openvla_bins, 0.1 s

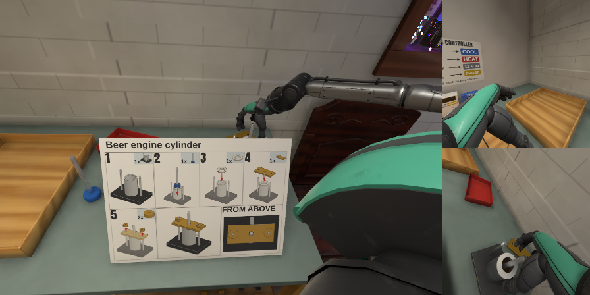R 94 -46 680, -6 75 66, -61 -55 57, 74, tips 15 2 125, 24 91 126, 6 91 125, -10 40 66, -21 39 60. L -500 187 275, -13 2 99, 84 53 10, 96, tips 15 12 123, 21 -106 124, 4 -106 125, -13 -107 122, -28 -104 102. Base. Head -41 37. Camera 555, 6 -75 -65

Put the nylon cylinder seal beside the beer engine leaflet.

128 133 133 128 128 128 198 128 128 128 128 128 128 128 128 128 128 128 128 128 128 128 128 128 128 128 128 128 255 128 128 128 128 128 128 128 128 128 128 128 128 128 128 128 128 128 128 128 128
